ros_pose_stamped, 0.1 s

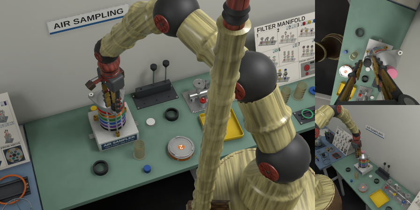R 482 456 260, 1 -1 -100, 77 64 0, 34. Base. Camera -508 321 1500, 62 -1 -78, -2 -100 1
pose: {position: {x: 0.4817, y: 0.4560, z: 0.2596}, orientation: {x: 0.427, y: 0.904, z: -0.002, w: 0.006}}
gripper: {position: 0.0338}
base: {forward: 0.0000, left: 0.0000, turn_left: 0.000}

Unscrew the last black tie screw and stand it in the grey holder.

pose: {position: {x: 0.4811, y: 0.4572, z: 0.2591}, orientation: {x: 0.460, y: 0.887, z: -0.016, w: 0.038}}
gripper: {position: 0.0368}
base: {forward: 0.0000, left: -0.0001, turn_left: 0.000}
